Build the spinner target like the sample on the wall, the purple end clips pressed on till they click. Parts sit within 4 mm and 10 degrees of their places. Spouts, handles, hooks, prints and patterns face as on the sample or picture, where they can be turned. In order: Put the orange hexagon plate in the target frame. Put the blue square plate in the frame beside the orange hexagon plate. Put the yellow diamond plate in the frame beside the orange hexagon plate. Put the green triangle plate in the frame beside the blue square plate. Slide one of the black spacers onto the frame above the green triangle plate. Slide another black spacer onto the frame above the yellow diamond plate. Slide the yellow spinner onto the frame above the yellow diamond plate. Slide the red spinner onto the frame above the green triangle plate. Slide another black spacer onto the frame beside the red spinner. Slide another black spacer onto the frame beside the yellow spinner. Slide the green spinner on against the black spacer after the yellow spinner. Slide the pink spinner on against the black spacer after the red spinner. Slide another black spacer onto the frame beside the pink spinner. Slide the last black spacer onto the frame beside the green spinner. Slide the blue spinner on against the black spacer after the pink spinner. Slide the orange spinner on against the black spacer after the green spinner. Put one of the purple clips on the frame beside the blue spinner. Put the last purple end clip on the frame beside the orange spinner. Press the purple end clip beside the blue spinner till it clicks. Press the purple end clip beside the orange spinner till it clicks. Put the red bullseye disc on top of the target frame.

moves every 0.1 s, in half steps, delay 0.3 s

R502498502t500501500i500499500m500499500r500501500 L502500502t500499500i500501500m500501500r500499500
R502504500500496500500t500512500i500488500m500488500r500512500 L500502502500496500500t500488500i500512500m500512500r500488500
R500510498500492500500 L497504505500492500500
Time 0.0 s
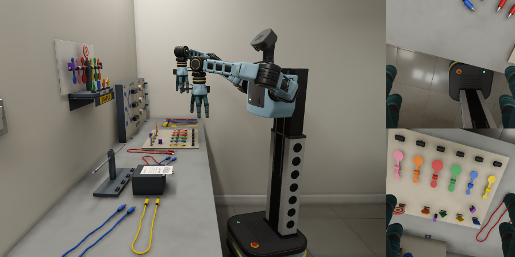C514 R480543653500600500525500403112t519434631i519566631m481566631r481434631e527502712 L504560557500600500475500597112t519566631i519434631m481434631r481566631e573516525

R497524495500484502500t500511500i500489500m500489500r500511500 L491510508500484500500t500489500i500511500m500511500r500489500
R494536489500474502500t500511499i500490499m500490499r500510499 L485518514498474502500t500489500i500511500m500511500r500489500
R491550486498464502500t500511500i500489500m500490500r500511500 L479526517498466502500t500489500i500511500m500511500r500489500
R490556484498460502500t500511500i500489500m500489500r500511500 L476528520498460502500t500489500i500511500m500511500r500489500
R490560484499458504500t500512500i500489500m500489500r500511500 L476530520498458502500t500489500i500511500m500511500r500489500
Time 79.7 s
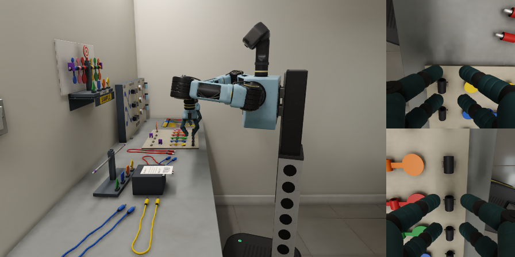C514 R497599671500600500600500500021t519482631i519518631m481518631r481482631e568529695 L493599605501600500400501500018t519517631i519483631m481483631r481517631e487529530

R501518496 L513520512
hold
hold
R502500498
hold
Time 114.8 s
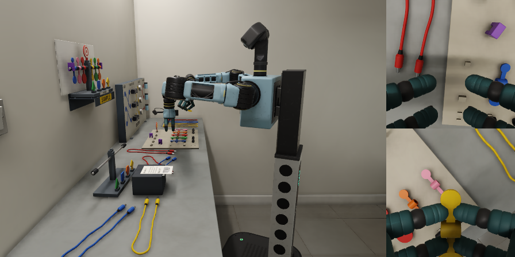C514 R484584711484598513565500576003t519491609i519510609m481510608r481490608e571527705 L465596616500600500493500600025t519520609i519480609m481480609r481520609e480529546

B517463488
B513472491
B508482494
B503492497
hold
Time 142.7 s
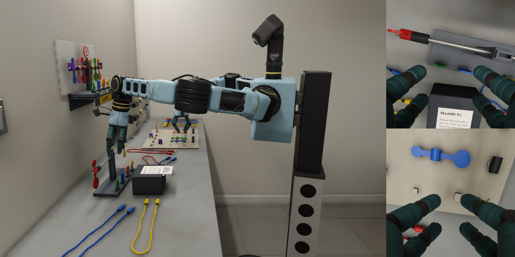C514 R480596617500600500598500517020t519482631i519518631m481518631r481481631e554531637 L431575485481598499483498598043t519529632i519470631m481470632r481531632e498524434

L586502606503466495500t500497499r500496499
L586508606503468495500t500494499i500507498m500509498r500493498e477482562
L586518604505468495500t500499500i500501500m500501500r500499500e478484568
L583530601505468497500t500497499i500505499m500505499r500494499
L581540599505468497500t500502501i500499501m500498501r500501501
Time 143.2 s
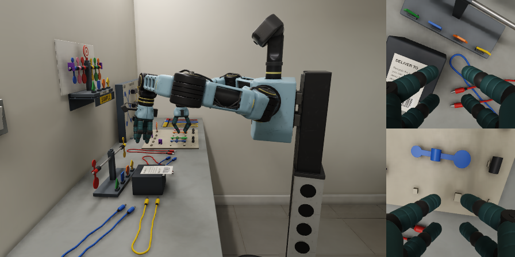C514 R480596617500600500598500517020t519482631i519518631m481518631r481481631e554530637 L450575509484599497458496590022t519518631i519480631m481481631r481520631e493521444

L580548597503470497500
L578552596503470495500
L578552596503470495500
L577552594505470497500
L574548588505472497500
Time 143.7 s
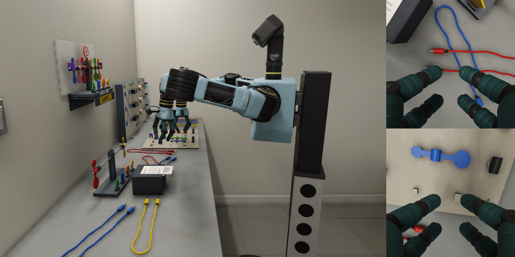C514 R480596617500600500598500517020t519482631i519518631m481518631r481481631e554531637 L468583532487599495437495578019t519517631i519483631m481483631r481517631e489520461

L560540571505476497500
L544528552503484497500
L527516529502490500500
hold
hold
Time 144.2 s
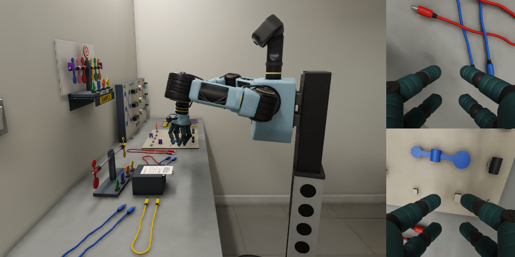C514 R480596618500600500598500517020t519482631i519518631m481518631r481481631e554531637 L483594551490599495422495562020t519518631i519482631m481482631r481518631e488524480

hold
hold
hold
L499498496
L499498494
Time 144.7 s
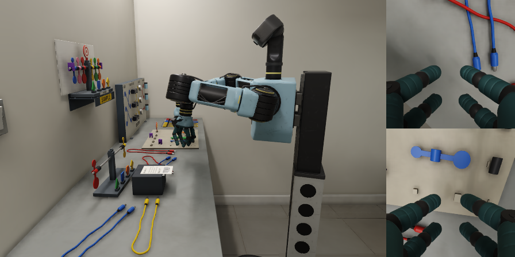C514 R480596618500600500598500517020t519482631i519518631m481518631r481481631e554531637 L485596554490599495420495560020t519518631i519482631m481482631r481518631e488525481

hold
hold
L502500498
hold
hold
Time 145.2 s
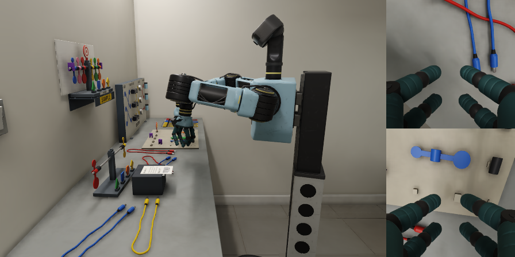C514 R480596618500600500598500517020t519482631i519518631m481518631r481481631e554531637 L485595553490599495420495560020t519518631i519482631m481482631r481518631e488525481

B501498499
B504490494
B510477488
B515464481
B520454475
B522447471
B523445470
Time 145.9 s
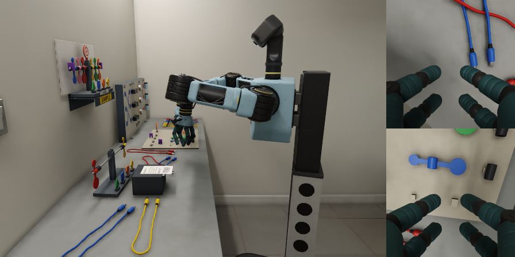C514 R482595625500600501599500515020t519482631i519518631m481518631r481481631e557531648 L485595561490599497422494562020t519518631i519482631m481482631r481518631e486525494

B522446471
B520451473
B517460478
B512471484
B506484491
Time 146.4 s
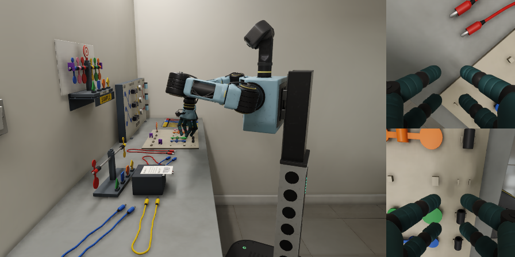C514 R493596669500600500600500504020t519482631i519518631m481518631r481481631e570531682 L489596605490599497429495570020t519518631i519482631m481482631r481518631e483525536

hold
hold
hold
hold
hold
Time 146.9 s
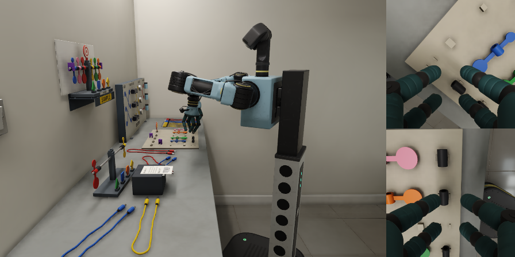C514 R499596684500600500600500500020t519482631i519518631m481518631r481481631e575530691 L492596621490599497432495573020t519518631i519482631m481482631r481518631e483525548

hold
hold
hold
R498508498 L502500498500496500500
R495520505 L502504502502490500500
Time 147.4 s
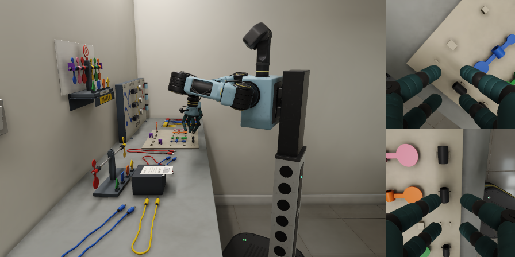C514 R499596685500600500600500500020t519482631i519518631m481518631r481481631e575531691 L492596621490599497432495573020t519518631i519482631m481482631r481518631e483525548

R492536510 L505508505502480498500
R488544513 L506512507503470497500
R490542510 L508514507503464495500
R491532508 L508516509503460495500
R497520503 L508516509503460495500
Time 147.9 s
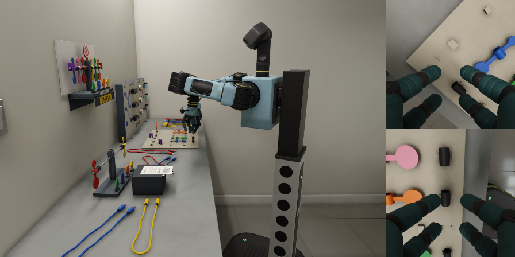C514 R498600686500600500600500500020t519482631i519518631m481518631r481481631e573533690 L493597621491600497426495567020t519518631i519482631m481482631r481518631e483526549

L508516509503458495500
L508516509505458497500
L508518509505458497500
L508518509505460497500
L508518509503460495500
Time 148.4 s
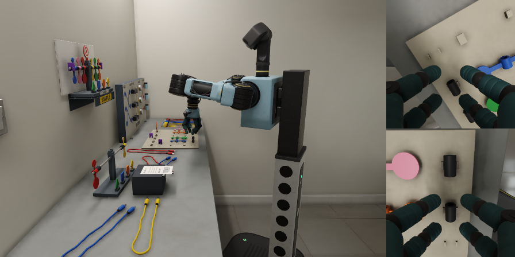C514 R496606687500600500600500500020t519482631i519518631m481518631r481481631e572535690 L494600624495600497409497542020t519518631i519482631m481482631r481518631e484528552

L508516509503462495500
L508514509503464495500
L508510507503472497500
L505506503502480498500
L502504500502488500500
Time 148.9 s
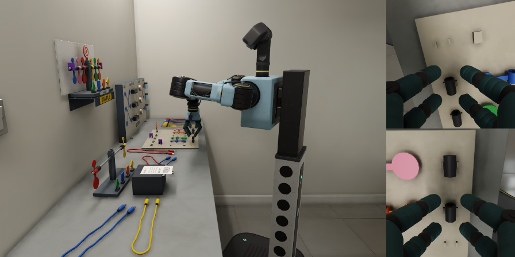C514 R496606687500600500600500500020t519482631i519518631m481518631r481481631e572535690 L496604626499600499401499512020t519518631i519482631m481482631r481518631e484531553

hold
hold
L502498498
hold
hold
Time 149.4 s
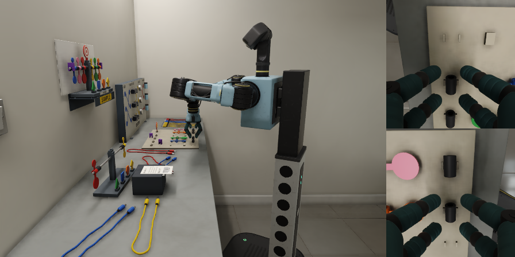C514 R496606687500600500600500500020t519482631i519518631m481518631r481481631e572535690 L497606627500600500400500499020t519518631i519482631m481482631r481518631e484532554

hold
hold
R499498496
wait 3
R502504498 L500504498
R502510498502502500500 L500510498
R502522500 L500524498
R502532500500502502500 L500534498500498500500
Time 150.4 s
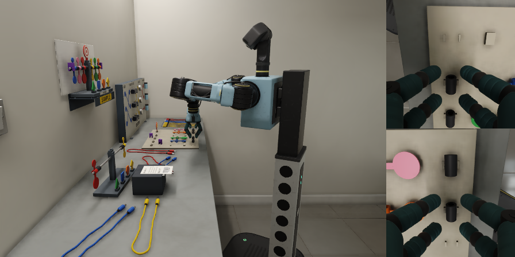C514 R496606687500600500600500500020t519482631i519518631m481518631r481481631e571536689 L497606627500600500400500499020t519518631i519482631m481482631r481518631e484532554

R502536500500502502500 L500538498
R503532497 L502532498
R503524497 L502522498
R502514498 L502514498
hold
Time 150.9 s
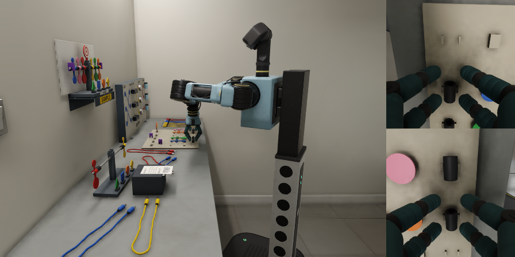C514 R496612687500600500600500499020t519482631i519518631m481518631r481481631e571538689 L496612627500600500400500498020t519518631i519482631m481482631r481518631e484535555

hold
hold
hold
Lm500508500r500492500
Lm500513498r500487498
Lm500514498
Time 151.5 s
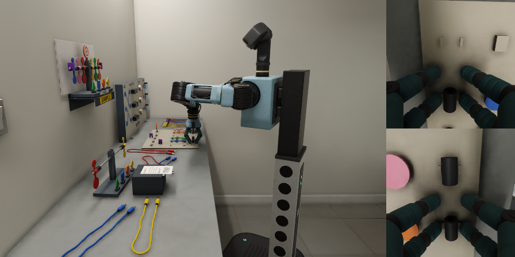C514 R496614687500600500600500499020t519482631i519518631m481518631r481482631e571539689 L496614627500600500400500498020t519518631i519482631m481482631r481518631e485536555

Lm500515496r500485496
Lr500485495
hold
hold
hold
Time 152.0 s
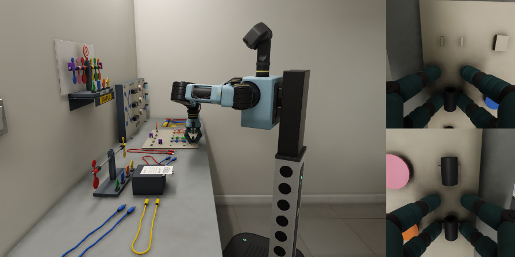C514 R496614687500600500600500499020t519482631i519518631m481518631r481481631e571539689 L496614627500600500400500498020t519518631i519482631m481486632r481513632e485536555

Rr500501500
Lm500515495
hold
hold
Rm500487498r500514498
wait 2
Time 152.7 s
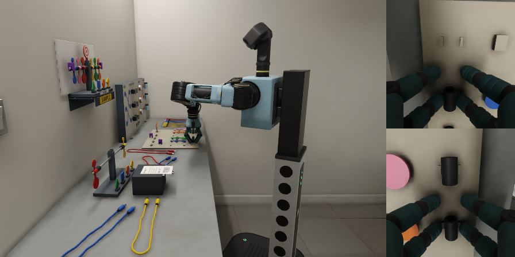C514 R496614687500600500600500499020t519482631i519518631m481518631r481482631e571539689 L496614627500600500400500498020t519518631i519482631m481486633r481513632e484536555

Rm500491498r500508498
hold
hold
hold
Rm500492498
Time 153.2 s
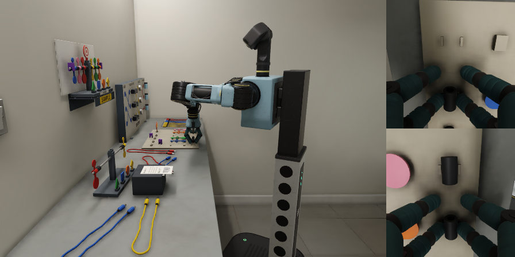C514 R496614687500600500600500499020t519482631i519518631m481514632r481486632e571539689 L496614627500600500400500498020t519518631i519482631m481486633r481513632e484536555

hold
hold
R502498498 L500500498
R502494498 L499494496
R500480498 L499480494
R496464499500504500500 L494466489
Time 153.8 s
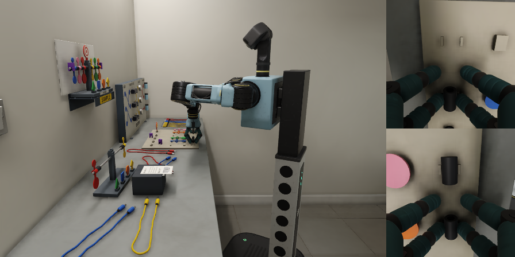C514 R496614687500600500600500499020t519482631i519518631m481514632r481486632e571539689 L496614627500600500400500498020t519518631i519482631m481486633r481513632e484536555

R490448500501510504500 L482456475500502502500
R480442504503518505500 L468456456501506504500
R469442507504526509500 L449460433501508506500
R459444509504532511500 L435466418499508506500
R453446510505536513500 L427470409499508506500e482476408
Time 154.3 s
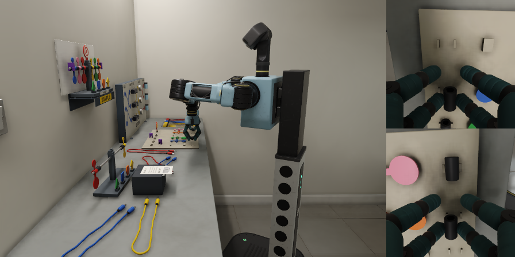C514 R494607688498600501600502493020t519482631i519518631m481514633r481487632e571536689 L493607624499600500400499500020t519518631i519482631m481486633r481513632e483532550

R451446511505538513500 L424472406499510506500e488478406
R453446510505540513500 L424472404500510508500e493482403
R453446512505540513500 L424472404500510508500e499488402
R455448512505538513500 L424472406500510508500e505492407
R459454511505534513500 L424474406500510508500e510496412
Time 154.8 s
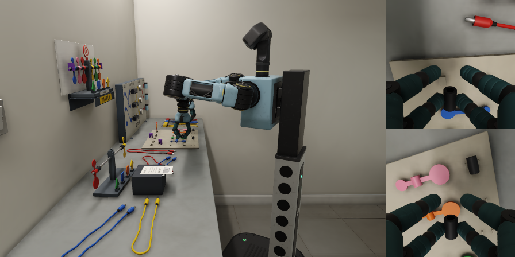C514 R484595691490599506594511467020t519482631i519518631m481514633r481487632e566532686 L478600605494600501400494507020t519518631i519482631m481486633r481513632e479527529

R469464507504526511500 L424474406500508508500e514498415
R478474505504518507500 L424474406500508508500e519498418
R490486502 L424472406500510508500
R498494500500504502500 L425472408500510508500
R502498500 L425472408500510508500
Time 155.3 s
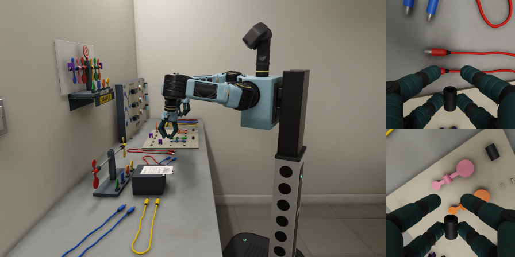C514 R475585693484598512582520446020t519482631i519518631m481514633r481487632e561529682 L460594584488599503402488514020t519518631i519482631m481486633r481513632e482526508

L427472407500508508500
L430474411500508508500
L435476418500508508500
L450480437499506506500
L466486456499504504500
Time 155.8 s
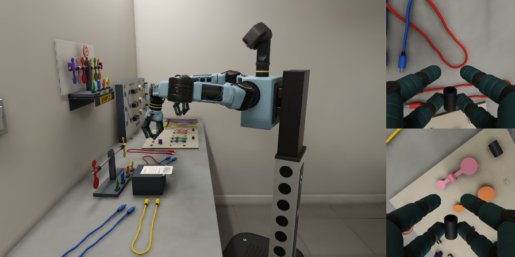C514 R474585693483598512581521445020t519482631i519518631m481514633r481487632e561528681 L443588563483598505404482521020t519518631i519482631m481486633r481513632e488528492

L483492477
hold
hold
hold
hold
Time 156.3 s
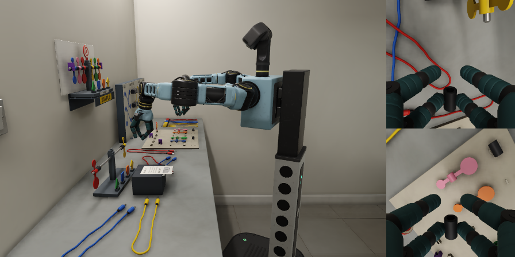C514 R474585693483598512581521445020t519482631i519518631m481514633r481487632e561529681 L435586553481598505405480524020t519518631i519482631m481486633r481513632e491529488

hold
R504498501 L505498503
R505500503
L505498503
hold
L504498501
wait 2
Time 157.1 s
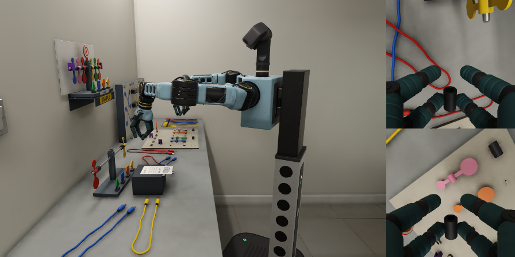C514 R475585693483598512581521445020t519482631i519518631m481514633r481487632e561529681 L436586554480598505405480524020t519518631i519482631m481486633r481513632e491529488

B499502501
B495511505
B490523511
B484535518
B479545523
B475552526
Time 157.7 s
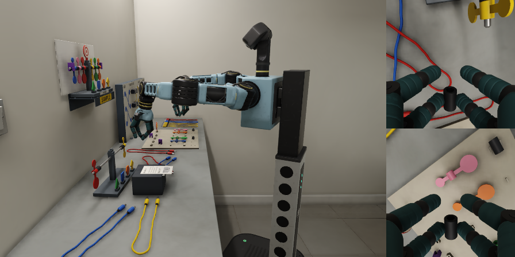C514 R473586688483598511582520446020t519482631i519518631m481514633r481487632e559529676 L436585548480598504405480523020t519518631i519482631m481486633r481513632e492529481

B474555527
B474554528
B476551527
B479545523
B483537519
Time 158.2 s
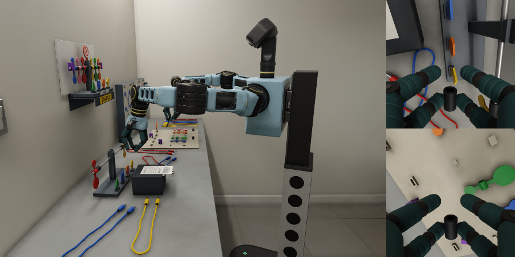C514 R460585644482598510586521454020t519482631i519518631m481514633r481487632e547529642 L437586501480598503403480513020t519518631i519482631m481486633r481513632e499529442

B488526513
B494513507
hold
hold
R503500503
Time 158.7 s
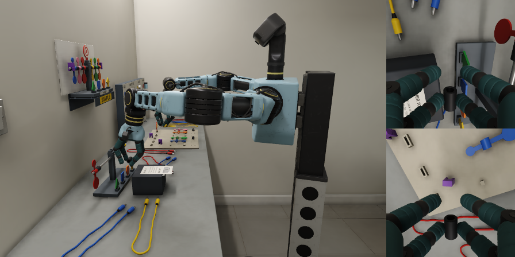C514 R454584616481598510589521460020t519482631i519518631m481514633r481487632e541529620 L441586472480598502402480507020t519518631i519482631m481486633r481513632e506529418

hold
hold
hold
hold
hold
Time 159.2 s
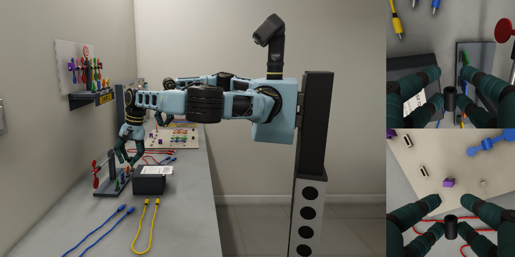C514 R454585617481598509589521460020t519482631i519518631m481514633r481487632e541529620 L441586473480598502402480507020t519518631i519482631m481486633r481513632e506529418

L495490495
L486482481
L469468462
L454458447
L441454433
